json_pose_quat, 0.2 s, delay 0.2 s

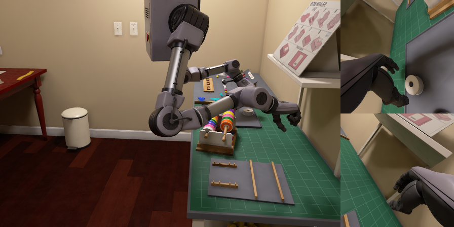R 410 -310 217, 42 0 -91, 88 25 41, 30, tips 15 24 124, 22 69 125, 5 69 126, -11 40 66, -27 38 59. L 537 313 87, 36 12 -93, -35 94 -1, 73, tips 15 -3 124, 25 -91 125, 5 -91 126, -11 -40 66, -27 -38 59. Base. Camera -200 -1217 670, 16 91 -38, 99 -17 0
{"right": {"position": [0.410, -0.310, 0.217], "rotation": [0.171, 0.596, 0.773, 0.133], "gripper": 0.030, "thumb": [0.015, 0.024, 0.124], "index": [0.022, 0.069, 0.125], "middle": [0.005, 0.069, 0.126], "ring": [-0.011, 0.040, 0.066], "little": [-0.027, 0.038, 0.059]}, "left": {"position": [0.537, 0.313, 0.087], "rotation": [0.189, -0.173, 0.966, 0.028], "gripper": 0.073, "thumb": [0.015, -0.003, 0.124], "index": [0.025, -0.091, 0.125], "middle": [0.005, -0.091, 0.126], "ring": [-0.011, -0.040, 0.066], "little": [-0.027, -0.038, 0.059]}, "base": [0.000, 0.000, 0.000]}

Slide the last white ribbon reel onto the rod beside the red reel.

{"right": {"thumb": [0.015, 0.024, 0.125], "index": [0.023, 0.069, 0.125], "ring": [-0.012, 0.040, 0.065]}, "left": {"position": [0.538, 0.314, 0.064], "rotation": [0.198, -0.171, 0.964, 0.036], "gripper": 0.074, "thumb": [0.015, -0.002, 0.124], "index": [0.025, -0.090, 0.125], "middle": [0.005, -0.090, 0.126], "ring": [-0.011, -0.040, 0.065], "little": [-0.027, -0.037, 0.059]}}
